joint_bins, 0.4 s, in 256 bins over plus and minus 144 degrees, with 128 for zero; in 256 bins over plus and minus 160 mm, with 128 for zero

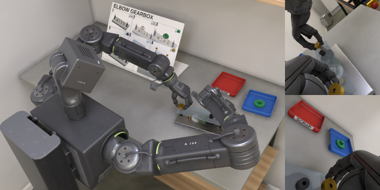R joints 122 57 -129 120 61 -64 84, 516 -255 922, -1 0 -100, 97 -24 -1, 18, tips 13 24 104, 20 55 106, 5 55 105, -8 34 50, -18 33 45. L joints 104 18 -107 98 98 -40 5, 473 -89 921, 0 2 -100, -27 96 1, 19, tips 13 -24 104, 20 -55 105, 5 -55 104, -8 -33 50, -18 -33 45. Torso joints 642. Base. Camera -303 -671 1909, 51 52 -69, 66 -75 -8

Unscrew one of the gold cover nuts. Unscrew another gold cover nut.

121 134 136 119 157 141 65 9 128 128 128 128 127 128 128 128 128 128 129 126 128 129 127 131 122 128 133 105 108 186 11 128 127 127 128 128 128 128 128 128 128 127 127 128 127 127 128 128 128 128
